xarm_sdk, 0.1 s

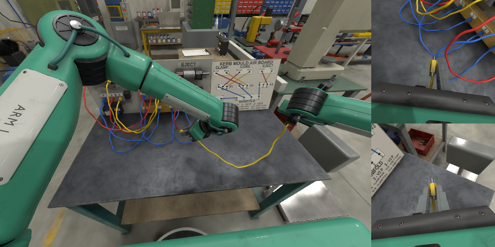R 498 -493 996, 42 -57 -71, -80 -60 1, 15. L 510 -44 951, 43 56 -71, 79 -61 -1, 15. Base. Head -6 44. Camera 136 -11 1365, 71 -7 -70, -10 -100 0
right.set_servo_cartesian([498.1, -492.9, 996.3, 179.2, -45.0, -52.4])
right.set_gripper_position(113)
left.set_servo_cartesian([510.4, -43.7, 950.9, -179.4, -45.1, 52.0])
left.set_gripper_position(113)
base.move(0.0, 0.0, 0.0)
head.move(-5.7, 44.0)

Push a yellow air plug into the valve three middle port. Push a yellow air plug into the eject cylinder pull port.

right.set_servo_cartesian([528.3, -457.0, 1017.0, 179.5, -45.0, -43.5])
right.set_gripper_position(0)
left.set_servo_cartesian([546.8, -56.3, 963.0, -180.3, -45.0, 43.7])
left.set_gripper_position(0)
